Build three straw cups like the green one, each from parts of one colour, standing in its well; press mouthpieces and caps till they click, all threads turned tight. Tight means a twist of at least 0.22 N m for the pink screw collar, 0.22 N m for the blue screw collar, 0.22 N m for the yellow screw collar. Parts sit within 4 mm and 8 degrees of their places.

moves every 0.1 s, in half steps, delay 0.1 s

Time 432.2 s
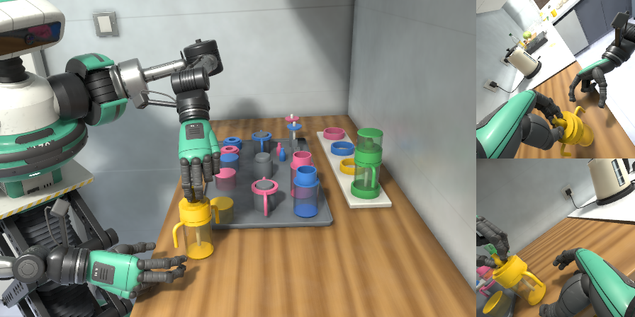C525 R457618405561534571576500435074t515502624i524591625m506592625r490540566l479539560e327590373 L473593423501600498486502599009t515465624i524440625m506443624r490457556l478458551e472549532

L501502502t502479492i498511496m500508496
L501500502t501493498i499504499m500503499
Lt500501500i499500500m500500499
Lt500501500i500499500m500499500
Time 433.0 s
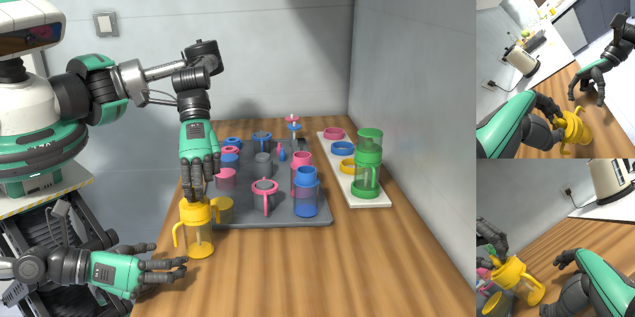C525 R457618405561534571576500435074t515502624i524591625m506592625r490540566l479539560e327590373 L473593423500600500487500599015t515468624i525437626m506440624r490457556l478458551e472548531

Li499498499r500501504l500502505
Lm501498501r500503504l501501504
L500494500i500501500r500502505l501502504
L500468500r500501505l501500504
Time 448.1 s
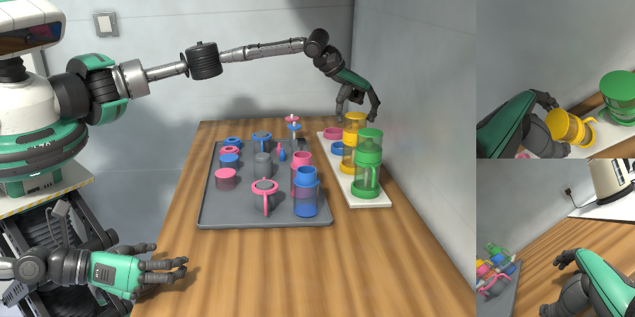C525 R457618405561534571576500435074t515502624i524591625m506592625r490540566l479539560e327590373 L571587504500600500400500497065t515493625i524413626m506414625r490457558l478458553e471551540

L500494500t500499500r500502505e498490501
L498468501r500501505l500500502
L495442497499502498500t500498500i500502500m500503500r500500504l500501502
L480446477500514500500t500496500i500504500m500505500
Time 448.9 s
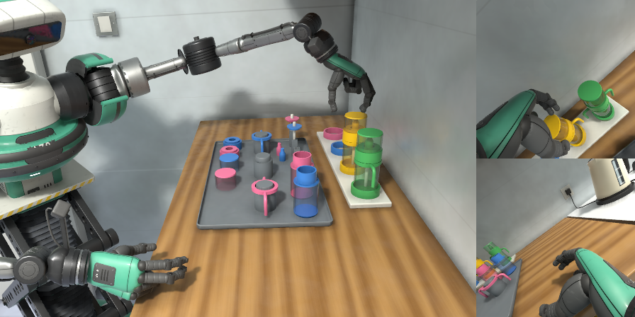C525 R457618405561534571576500435074t515502624i524591625m506592625r490540566l479539560e327590373 L563577493501600501402501521054t515488625i523419626m506419625r490460566l478461559e470548543

L434520420498554501500t500500499i500501500m500501500r500500501l501500500e495508516
L434520420500554500500t500492499i500505499m500504499r500500499e497504509
L435520422501554502500t500502500i500499500m500498500r500500501l500500501e502506499
L437522422501554502500e505508490
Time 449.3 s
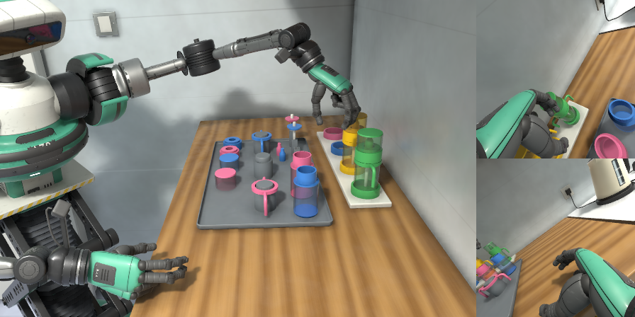C525 R457618405561534571576500435074t515502624i524591625m506592625r490540566l479539560e327590373 L549581476501600500418501558046t515483624i523422625m506423625r490460565l479461559e469550547

L437520422498554501500m500497501e508506485
L440524425498554501500e505508484
L445532434501550502500
L462540455501532502500
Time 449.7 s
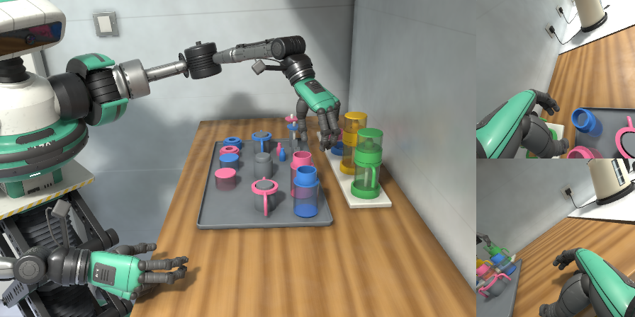C525 R457618405561534571576500435074t515502624i524591625m506592625r490540566l479539560e327590373 L536586460501600500448500585051t515486624i523420625m506419625r490460566l479461560e470551544

L482546476498512501500
L494532494
hold
L498500501500500500500
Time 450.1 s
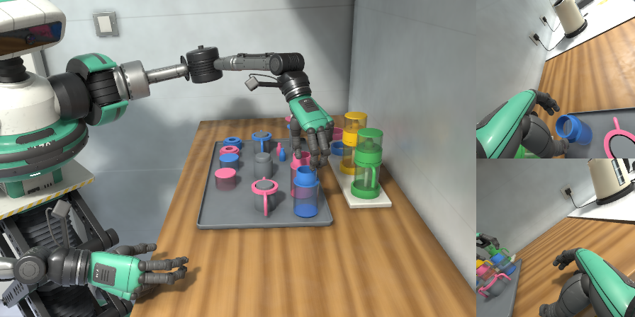C525 R458618405561534571576500435074t515502624i524591625m506592625r490540566l479539560e327590373 L532594456500600500456500590051t515486624i523420625m506419626r490460566l479461560e471554543

hold
hold
hold
L502512499
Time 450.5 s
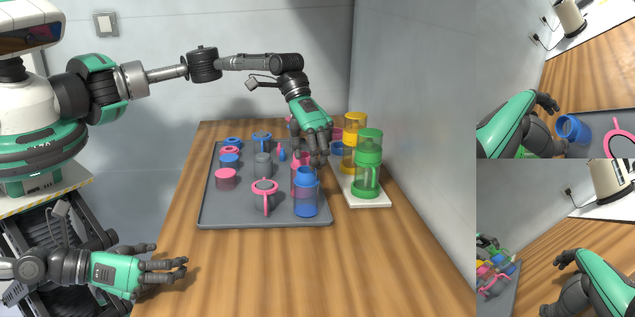C525 R457618405561534571576500435074t515502624i524591625m506592625r490540566l479539560e327590373 L532593455500600500456500590051t515486624i523420625m506419626r490460566l479461560e471554543

L501526497
L499534498
L500530500
L501518502
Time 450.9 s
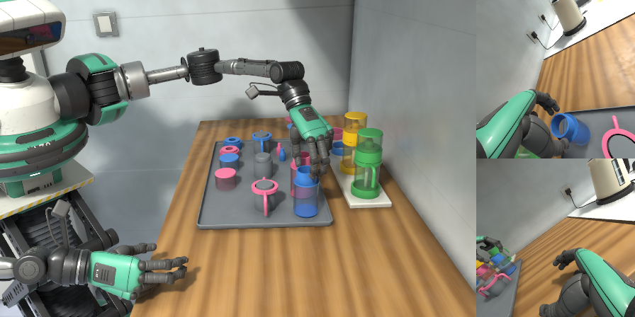C525 R457618405561534571576500435074t515502624i524591625m506592625r490540566l479539560e327590373 L532599455500600500456500590051t515486624i523420625m506419626r490460566l479461560e471556543

hold
L498500501
Lt500497500i500503500m500503500
Lt500491500i500508500m500509500
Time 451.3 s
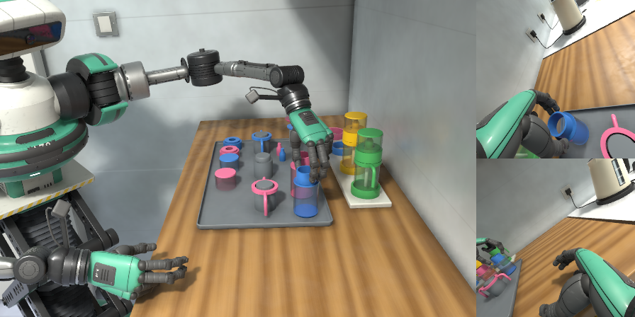C525 R457618405561534571576500435074t515502624i524591625m506592625r490540566l479539560e327590373 L532601455500600500456500590051t515486624i523420625m506419626r490460566l479461560e471556543

Lt500496500i500505500m500506500
Lt500494500i500502500m500502499r500500499l500500499
Lt501488498i500504499m500504498r500500497l500500497
Lt501481496i499507499m500507498
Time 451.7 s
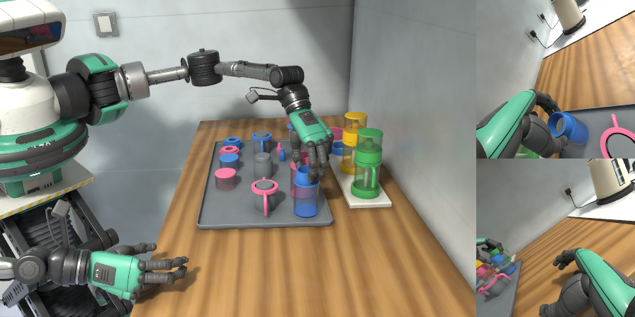C525 R457618405561534571576500435074t515502624i524591625m506592625r490540566l479539560e327590373 L532601455500600500456500590041t515481624i524425625m506425625r490460566l479461559e471557543

L500494500i499508499m500508498r500500497l501500497
L500468500t501483497i499510499m500510498r500500497l501499498
L495438497r500500497l501499498
L477418488i499510498r500500497l500500498e496470499
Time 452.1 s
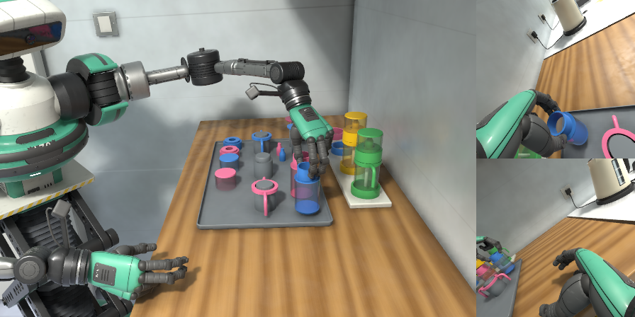C525 R458618405561534571576500435074t515502624i524591625m506592625r490540566l479539560e327590373 L532596455500600500456500590038t515479624i524426625m507426625r491460562l479460555e471556543

L457418478t502482496i499509498r500500497l500500498
L435438467
L419468459m499508498r500499498l500499498
L412490455
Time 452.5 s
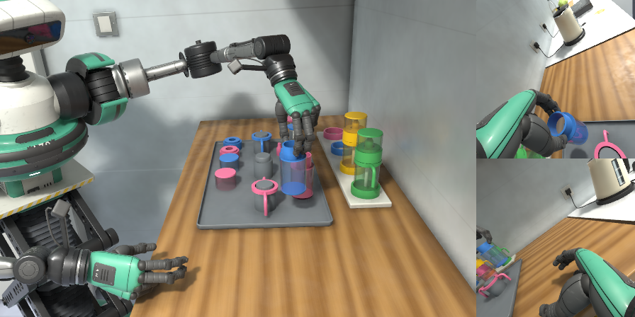C525 R457618405561534571576500435074t515502624i524591625m506592625r490540566l479539560e327590373 L522582450501600500456500590038t515479624i524426625m507426625r491460559l479460553e471551543

Re499500498 L409502452e499490498
L407508452r499499499l500499499e499486492
L407508452
L407506452
